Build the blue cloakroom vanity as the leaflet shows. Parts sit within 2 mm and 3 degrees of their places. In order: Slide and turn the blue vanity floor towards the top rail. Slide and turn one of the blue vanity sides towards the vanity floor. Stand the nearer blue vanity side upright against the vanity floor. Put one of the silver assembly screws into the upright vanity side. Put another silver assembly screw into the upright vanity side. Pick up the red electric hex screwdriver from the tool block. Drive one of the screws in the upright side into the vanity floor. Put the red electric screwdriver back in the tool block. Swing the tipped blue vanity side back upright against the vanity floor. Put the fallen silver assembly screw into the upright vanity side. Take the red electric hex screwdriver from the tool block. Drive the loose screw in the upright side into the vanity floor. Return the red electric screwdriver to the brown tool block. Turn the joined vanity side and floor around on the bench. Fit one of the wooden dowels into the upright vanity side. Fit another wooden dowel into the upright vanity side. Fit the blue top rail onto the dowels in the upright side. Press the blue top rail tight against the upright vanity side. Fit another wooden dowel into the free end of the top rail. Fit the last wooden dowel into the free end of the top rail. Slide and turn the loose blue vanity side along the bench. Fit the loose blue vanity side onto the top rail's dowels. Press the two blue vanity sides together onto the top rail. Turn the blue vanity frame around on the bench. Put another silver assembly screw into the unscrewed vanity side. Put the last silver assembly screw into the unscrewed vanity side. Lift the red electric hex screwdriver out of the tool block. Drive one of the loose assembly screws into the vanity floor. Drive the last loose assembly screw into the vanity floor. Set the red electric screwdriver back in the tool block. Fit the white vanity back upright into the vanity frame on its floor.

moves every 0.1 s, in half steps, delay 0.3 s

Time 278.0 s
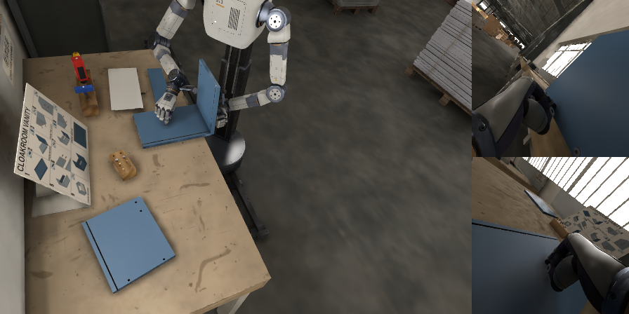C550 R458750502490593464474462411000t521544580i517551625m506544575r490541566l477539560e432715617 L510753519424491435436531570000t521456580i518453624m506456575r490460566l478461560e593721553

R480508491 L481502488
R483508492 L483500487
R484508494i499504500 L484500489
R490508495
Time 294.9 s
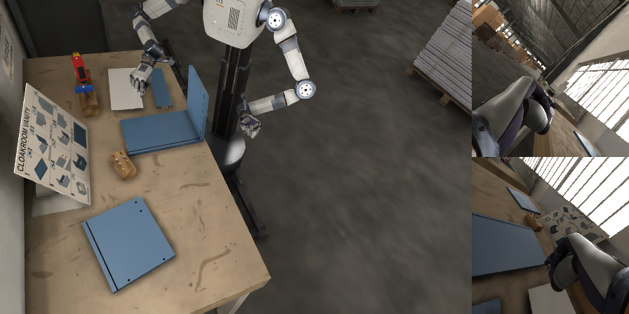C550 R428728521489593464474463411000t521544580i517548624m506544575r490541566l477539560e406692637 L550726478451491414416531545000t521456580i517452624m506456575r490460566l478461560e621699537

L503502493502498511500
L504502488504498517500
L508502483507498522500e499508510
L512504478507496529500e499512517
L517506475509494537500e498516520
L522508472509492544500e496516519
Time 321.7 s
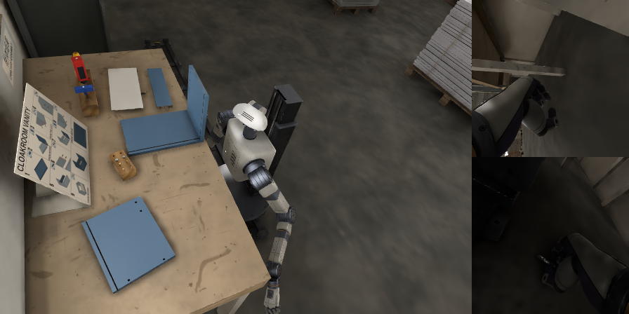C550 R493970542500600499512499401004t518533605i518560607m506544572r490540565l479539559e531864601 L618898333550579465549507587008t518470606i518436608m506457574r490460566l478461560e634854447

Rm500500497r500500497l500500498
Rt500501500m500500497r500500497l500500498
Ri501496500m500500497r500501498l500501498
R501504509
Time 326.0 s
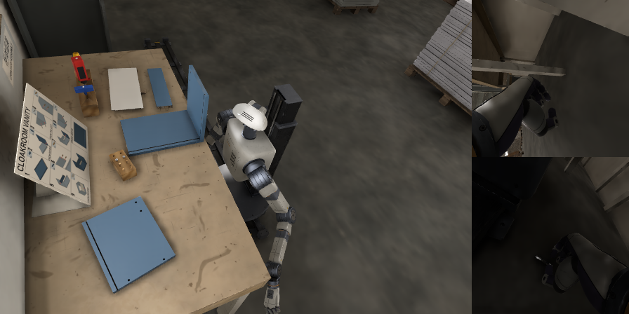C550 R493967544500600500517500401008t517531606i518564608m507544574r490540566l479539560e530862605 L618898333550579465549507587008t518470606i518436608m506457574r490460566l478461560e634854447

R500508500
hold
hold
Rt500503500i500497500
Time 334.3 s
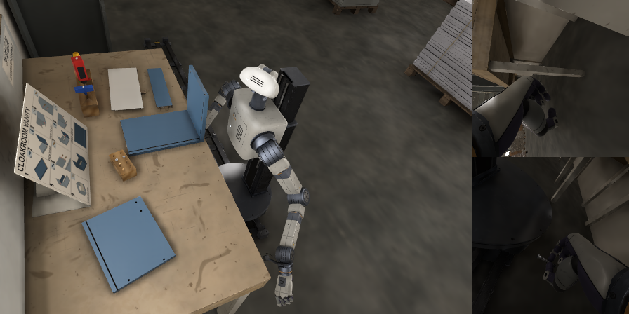C550 R506885555500600500517500401000t518536606i519552608m507545563r490543556l478541551e537788631 L618844333550579465549507587008t518470606i518436608m506457574r490460566l478461560e635801447

R500456500e500456500 L500456500e500456500
R500456500e500456500 L500456500e500456500
R500454500e500456500 L500454500e500456500
R500456500e500456500 L500456500e500456500
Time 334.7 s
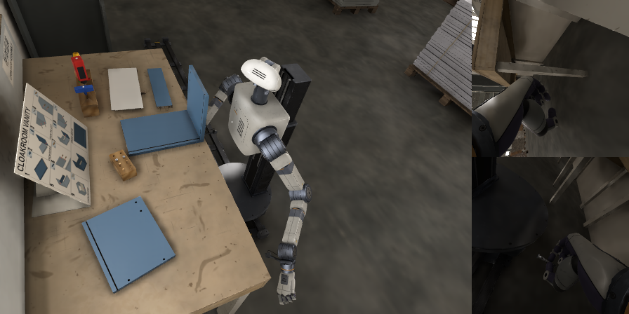C550 R506876555500600500517500401000t518536606i519552608m507545563r490543556l478541551e537779631 L618835333550579465549507587008t518470606i518436608m506457574r490460566l478461560e635792447

R500456500e500456500 L500456500e500456500
R500456500e500456500 L500456500e500456500
R500456500e500456500 L500456500e500456500
R500456500e500456500 L500456500e500456500
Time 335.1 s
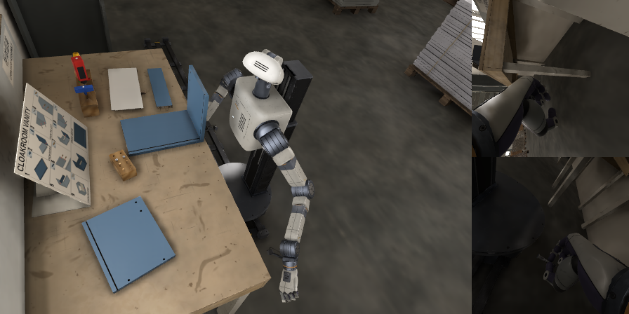C550 R506867555500600500517500401000t518536606i519552608m507545563r490543556l478541551e537770631 L618826333550579465549507587008t518470606i518436608m506457574r490460566l478461560e635783447

R500458500e499458498 L500458500e500456500
R500458500e499458498 L500458500e500456500
R500458500e500458500 L500458500e500456500
R500458500e500458500 L500458500e498458501
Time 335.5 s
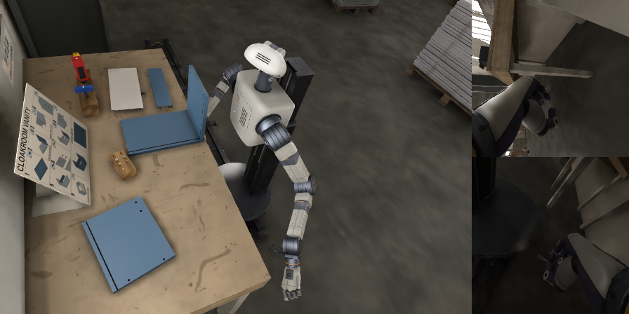C550 R506858555500600500517500401000t518536606i519552608m507545563r490543556l478541551e537761631 L618818333550579465549507587008t518470606i518436608m506457574r490460566l478461560e635774447

R500456500e500456500 L500456500e500456500
R500456500e500456500 L500456500e500456500
R500456500e500458500 L500458500e500456500
R500462500e501460497 L500462500e497460499
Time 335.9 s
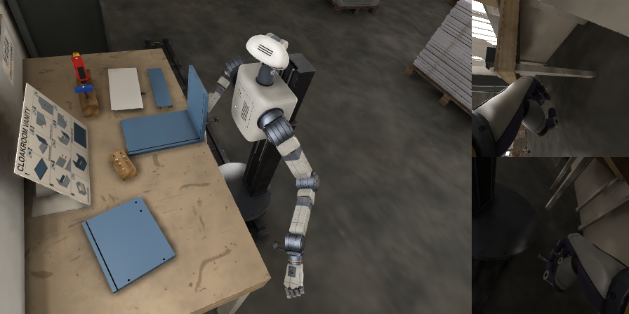C550 R506849555500600500517500401000t518536606i519552608m507545563r490543556l478541551e537753631 L618809333550579465549507587008t518470606i518436608m506457574r490460566l478461560e635766447

R500468500e501464494 L500468500e496460500
R500474500e501470494 L500474500e496466500
R500480500e501478497 L500482500e498478501
R500488500e500488500 L500490500e500490500
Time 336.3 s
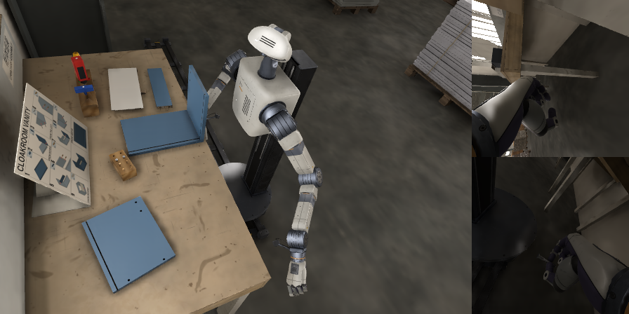C550 R506842555500600500517500401000t518536606i519552608m507545563r490543556l478541551e537744630 L618801333550579465549507587008t518470606i518436608m506457574r490460566l478461560e635757447

L500494500
R500498500
hold
hold
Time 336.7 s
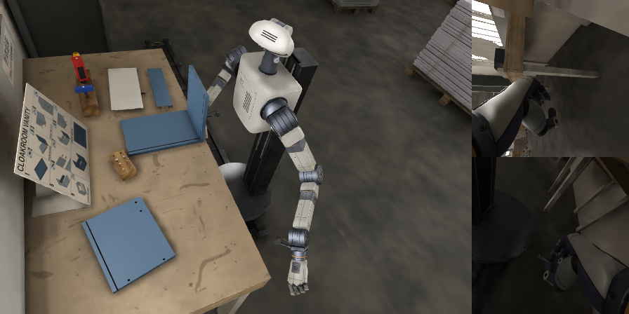C550 R506839555500600500517500401000t518536606i519552608m507545563r490543556l478541551e537742630 L618799333550579465549507587008t518470606i518436608m506457574r490460566l478461560e634754447

R500498500t500503499i502494495 L500498500
R500490500e500492500 L500492500e500492500
R500480500e500480500 L500480500e500480500
R500468500e499468498 L500468500e500468500
R500458500e498458501 L500458500e500460500
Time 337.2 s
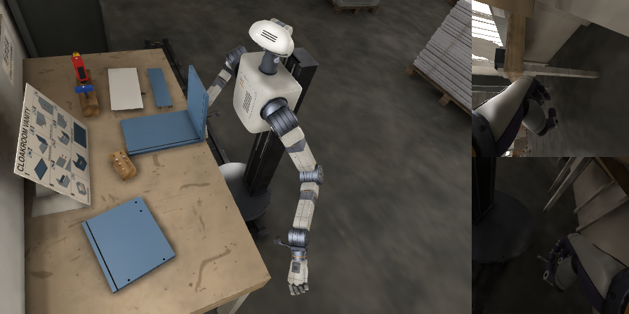C550 R506838555500600500517500401000t518536606i521552608m507545563r490543556l478541551e537741630 L618798333550579465549507587008t518470606i518436608m506457574r490460566l478461560e634754447

R500448500e498452504 L500448500e503454501
R500446500e499450506 L500446500e504452500
R500452500e499454503 L502450499e502454499
R500454500e500456500 L500454500e500456500
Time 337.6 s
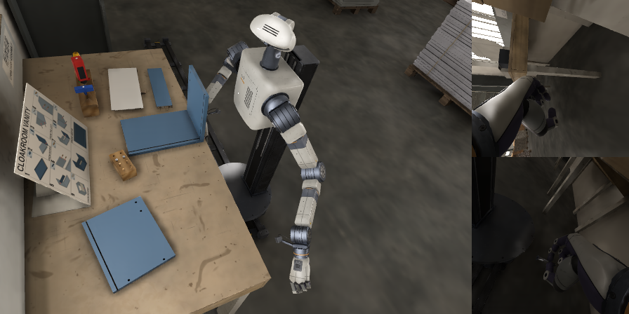C550 R506830554500600500517500401000t518536606i521552607m507545563r490543556l478541551e537733630 L618790333550579465549507587008t518470606i518436608m506457574r490460566l478461560e634746447

R500456500e500456500 L500456500e500456500
R500458500e500458500 L500458500e500456500
R500458500e500458500 L500458500e500458500
R500458500e500458500 L500458500e498458501
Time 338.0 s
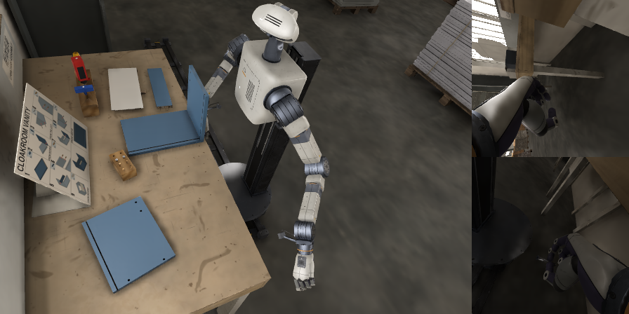C550 R506820555500600500517500401000t518536606i521552607m507545563r490543556l478541551e537724631 L618780333550579465549507587008t518470606i518436608m506457574r490460566l478461560e635737447

R500456500e500456500 L500456500e500456500
R500456500e500456500 L500456500e500456500
R500456500e500456500 L500456500e500456500
R500456500e500456500 L500456500e500456500
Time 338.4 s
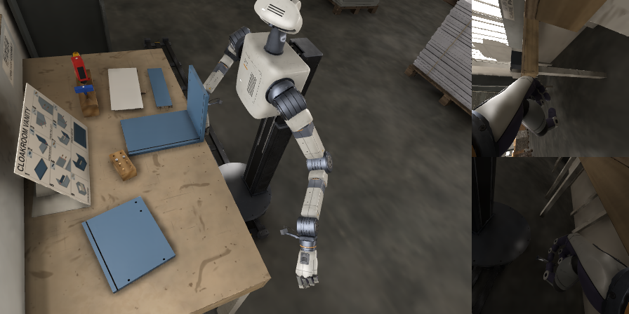C550 R506812555500600500517500401000t518536606i521552607m507545563r490543556l478541551e537715631 L618771333550579465549507587008t518470606i518436608m506457574r490460566l478461560e635728447

R500456500t501504499i499495496e500456500 L500456500e500456500
R500456500e500456500 L500456500e500456500
R500456500e500456500 L500456500e500456500
R500458500e500458500 L500458500e500456500
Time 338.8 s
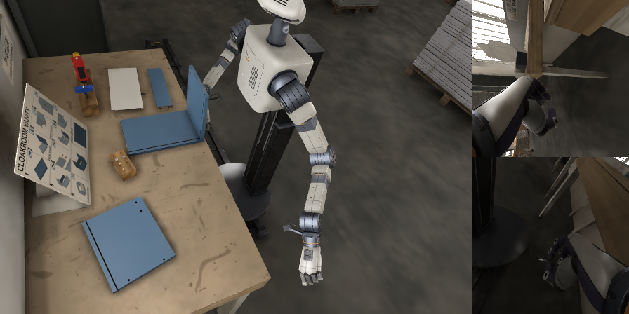C550 R506803555500600500517500401000t518536606i521552607m507545563r490543556l478541551e537706631 L618762333550579465549507587008t518470606i518436608m506457574r490460566l478461560e635719447

R500460500e501460497 L500462500e498458501
R500468500e501464494 L500470500e494460502
R500480500e501474494 L500480500e494472502
hold
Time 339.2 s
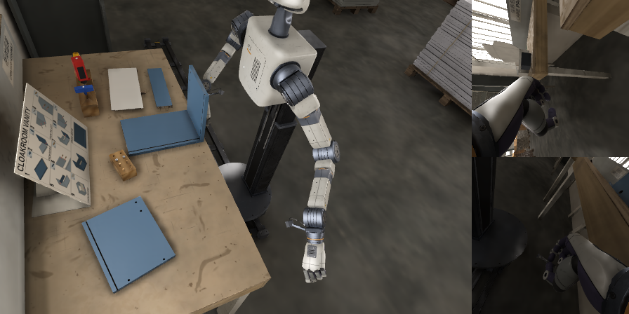C550 R506794555500600500517500401000t518536606i520552607m507545563r490543556l478541551e537698631 L618754333550579465549507587008t518470606i518436608m506457574r490460566l478461560e635710447

hold
hold
hold
R500498500
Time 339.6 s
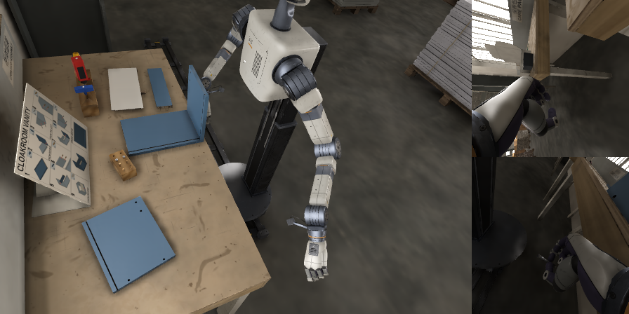C550 R506792555500600500517500401000t518536606i520552607m507545563r490543556l478541551e537695630 L618752333550579465549507587008t518470606i518436608m506457574r490460566l478461560e634707447

L500498500
R500490500494500502500 L487490506500502504500
R497480499488500503500 L468480513501502509500
R496466500477500505500 L444466524502504515500
R493456500468502506500 L423454532504506521500
R492448498462504507500 L410444538504508526500
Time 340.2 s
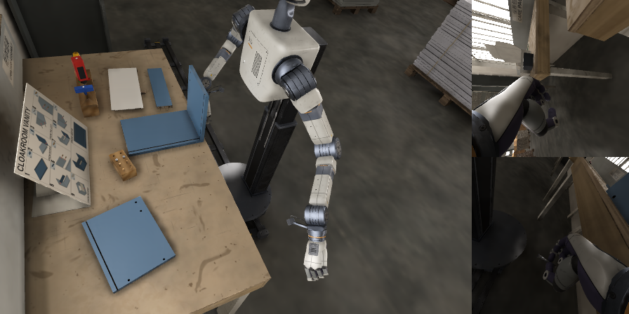C550 R506791554500600497517498401000t518536606i520552607m507545563r490543556l478541551e538693631 L616750333548580464550508586008t518470606i518436608m506457574r490460566l478461560e634707448

R492446498460504509500 L407444540505508527500
R492444498459502510500 L407444540508508528500
R492444498459502510500 L406446538508508528500
R491446496459502507500 L408446537509508525500
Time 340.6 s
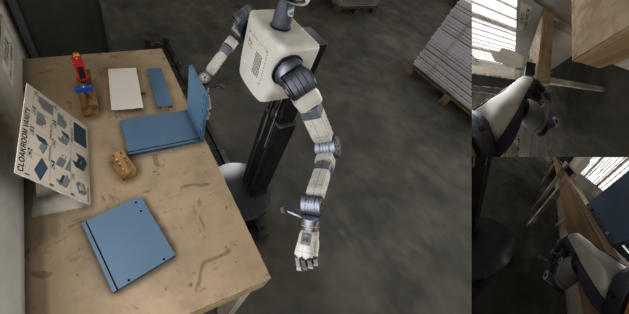C550 R505782553495597476516477404000t518536606i520552607m507545563r490543556l478541551e544689634 L601741340535587465552513584008t518470606i518436608m506457574r490460566l478461560e634707450

R491446496459504507500e550516478 L407444540511508524500
R486440497460504504500e541516479 L407444540512508523500
R483436496462504503500 L410444541512508523500
R477430493461506501500 L409444539513508525500
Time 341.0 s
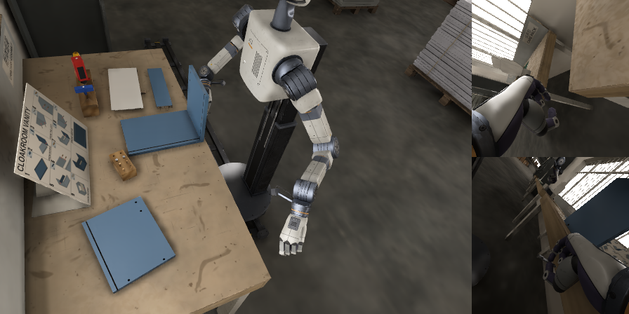C550 R503770552488586450517452414000t518536606i520552607m507545563r490543556l478541551e554690631 L581731348516594469554518582008t518470606i518436608m506457574r490460566l478461560e632709448

R471424492460506497500 L410444541515508524500
R465416489461506494500 L408446542517508523500
R459408488463508490500 L409446543517508520500
R456404487464508488500 L409446543518510522500
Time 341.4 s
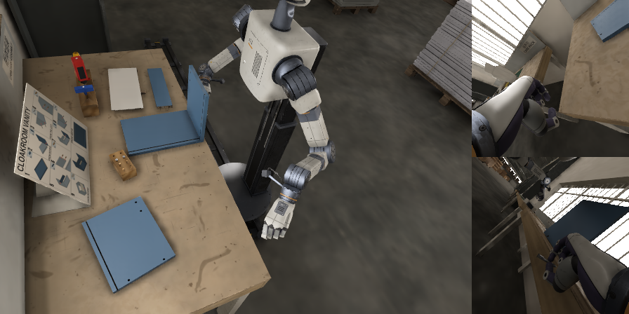C550 R499756550484569430515431429000t518536606i520552607m507545563r490543556l478541551e559692628 L562719357499597477555520581008t518470606i518436608m506457574r490460566l478461560e626711442

R453402485464508485500 L412446544518510522500
R449402483469508484500 L412448544521508522500
R446404478472510482500e490512492 L410446548523508521500
R443408474478510483500e487512494 L412448548522510519500
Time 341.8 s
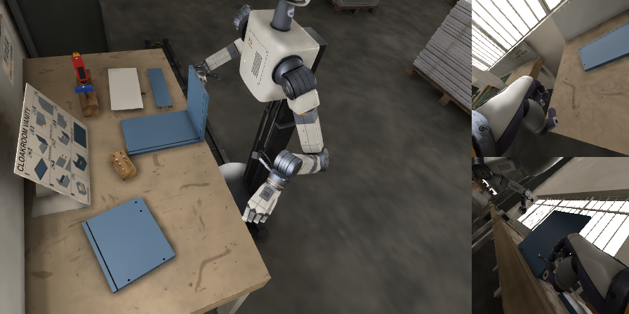C550 R490737548484550415507415448000t518536606i520552607m507545563r490543556l478541551e557694627 L543709367484598489557519580008t518470606i518436608m506457574r490460566l478461560e617713432

R441406471481510481500e479510497 L413448550523510521500
R439408468487508480500e468504506 L414450552523510521500
R435408465491508478500 L414448555523510521500
R434412464494510475500 L418448557522512519500
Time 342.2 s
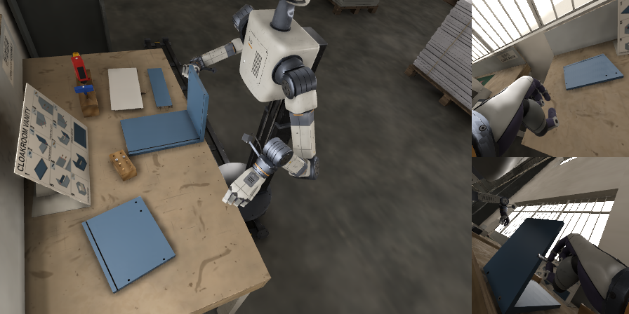C550 R479717543484536408493407464000t518536606i520552607m507545563r490543556l478541551e554696627 L525698377470595505560515579008t518470606i518436608m506457574r490460566l478461560e604714422

R434414459497510476500 L420448560523512521500
R436418455498510475500 L425448564523512521500
R436418451501510476500 L427448568520512520500
R436420444503510475500 L431446570517514520500
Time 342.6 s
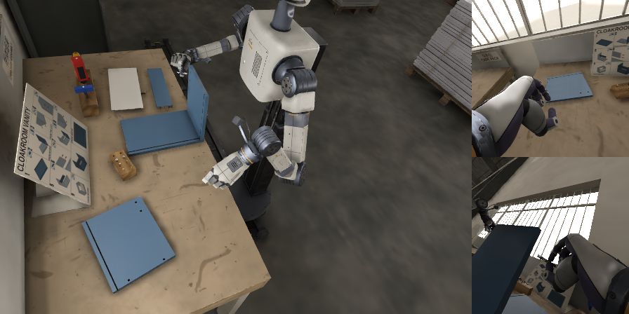C550 R466698536484533407476407471000t518536606i520552607m507545563r490543556l478541551e543695630 L508687389458588522564511576008t518470606i518436608m506457574r490460566l478461560e588714415

R437422438507510474500 L435444572516514521500
R441430438510510475500 L443446571513516520500
R446436437511510476500 L451448569509516518500
R452444443510508479500 L461454562505514516500
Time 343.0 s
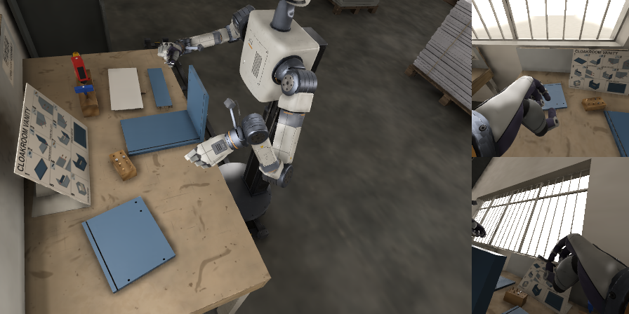C550 R453682525485536408459413472000t518536606i520552607m507545563r490543556l478541551e524688633 L493676404450578537569510572008t518470606i518436608m506457574r490460566l478461560e573713415

R464454451508508483500 L472460553502512515500
R473466461508506486500 L478468544500510512500
R479472463507506489500 L482470540501508509500
R479470463507506489500 L482470540501508509500
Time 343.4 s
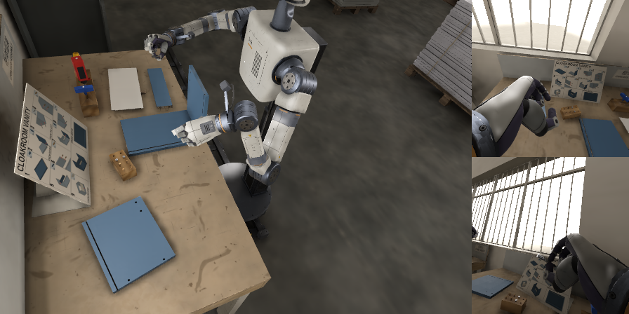C550 R443670514487545412444423469000t518536606i520552607m507545563r490543556l478541551e501673634 L484666418445569547574515565008t518470606i518436608m506457574r490460566l478461560e562712416

R483472459508506486500 L484470541499510510500
R487472454509506485500e444468467 L483470544496510509500
R491470449509504485500e446484463 L484466546496510509500
R495470444508504483500e445498450 L484464550496512509500
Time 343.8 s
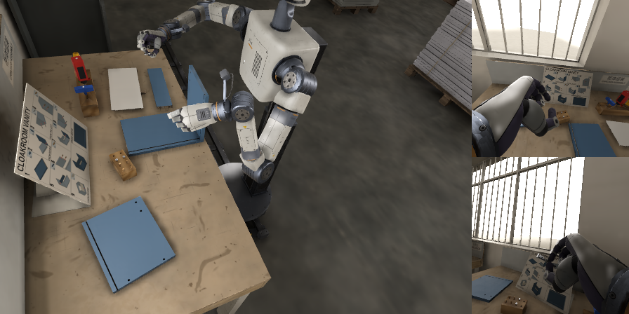C550 R439664506488550414436430468000t518536606i520552607m507545563r490543556l478541551e489663630 L480659426444566550577520561008t518470606i518436608m506457574r490460566l478461560e556710417

R504468429510506479500e433506431 L482452566491516513500
R518466413511506476500e424510406 L479442582487518513500
R540472406512504478500e426512398 L479440587485520514500
R556478412510504482500e437512398 L479448582484518512500
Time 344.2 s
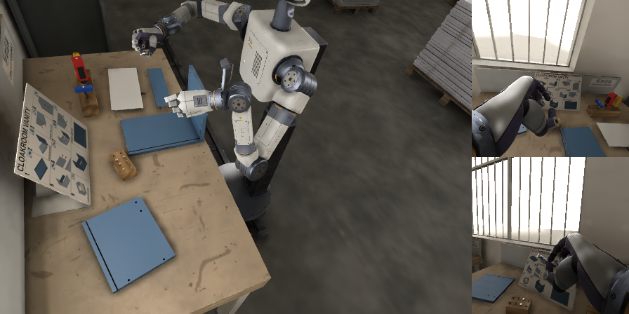C550 R437659496492556417427440467000t518536606i520552607m507545563r490543556l478541551e477662620 L477652436444563553580526554008t518470606i518436608m506457574r490460566l478461560e548707418

R577488423507502489500e451518403 L481466571488514510500
R586494434505500492500e462520406 L481484559491510508500e474484504
R577498449504500495500e474516422 L477506543496506505500e500496493
R556498462502500496500e482510438 L474520530e512506497
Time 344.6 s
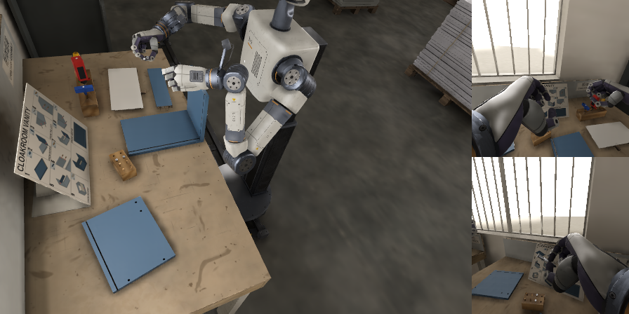C550 R446654478498563422418454465000t518536606i520552607m507545563r490543556l478541551e464664600 L472641453444564553583539540008t518470606i518436608m506457574r490460566l478461560e535700420

R529500479 L478524521
R510502494 L485520517
L490510511
hold
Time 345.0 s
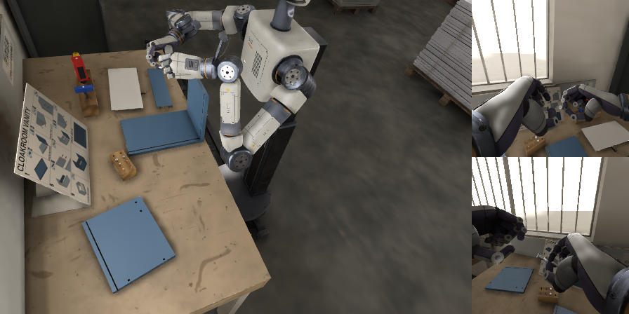C550 R460653468500564423417457464000t518536606i520552607m507545563r490543556l478541551e460667587 L468643461445564553583542536008t518470606i518436608m506457574r490460566l478461560e535700420

hold
hold
hold
hold
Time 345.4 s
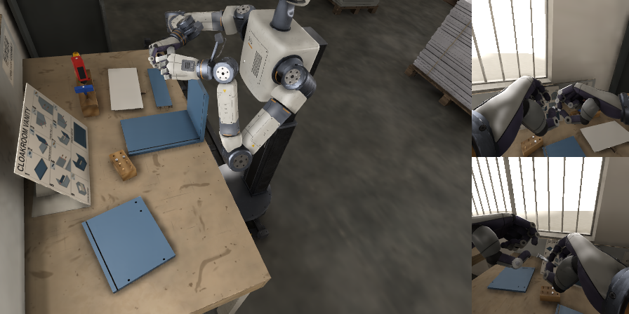C550 R460653468500564423417457464000t518536606i520552607m507545563r490543556l478541551e460667587 L466645463445564553583542536008t518470606i518436608m506457574r490460566l478461560e536701421

L497508502501498502500
L493514504503498505500
L490518506504498507500
L490516506
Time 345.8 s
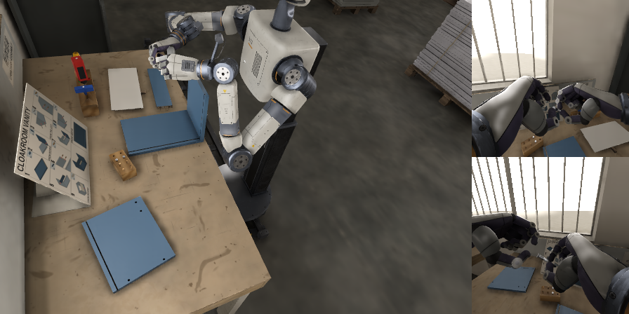C550 R460653468500564423417458464000t518536606i520552607m507545563r490543556l478541551e460667587 L466645463444564553583542536008t518470606i518436608m506457574r490460566l478461560e536701421

L491516508
L491512508501500502500
L490512511
L492510510
